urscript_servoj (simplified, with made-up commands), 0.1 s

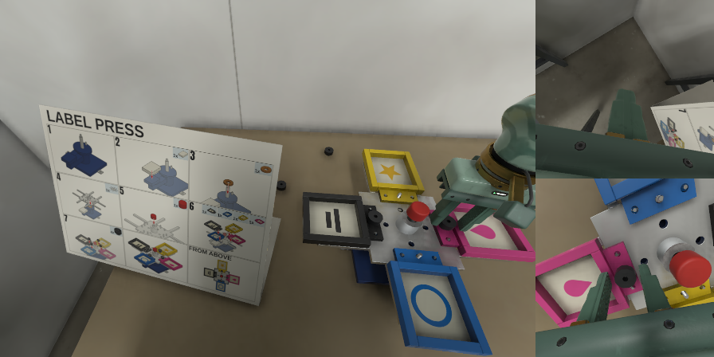R joints 99 68 -90 124 -125 108 -148, 410 -300 124, -1 0 -100, 19 98 0, 35. L joints -42 61 74 139 114 -129 -73, 301 519 188, 30 30 -90, 71 -70 1, 0. Torso joints 281. Base. Head 4 49. Camera 167 5 493, 65 4 -76, 7 -100 0
right: servoj([1.7256, 1.1939, -1.5784, 2.1572, -2.1862, 1.8892, -2.5908])
right: rq_move(173)
left: servoj([-0.7410, 1.0615, 1.2882, 2.4177, 1.9913, -2.2580, -1.2825])
left: rq_move(255)
set_torso([0.281])
set_base([0.000, 0.000, 0.0000])
set_head([0.0659, 0.8568])

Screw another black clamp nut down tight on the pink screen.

right: servoj([1.7345, 1.1921, -1.5905, 2.1549, -2.1825, 1.8835, -2.7085])
right: rq_move(254)
left: rq_move(254)
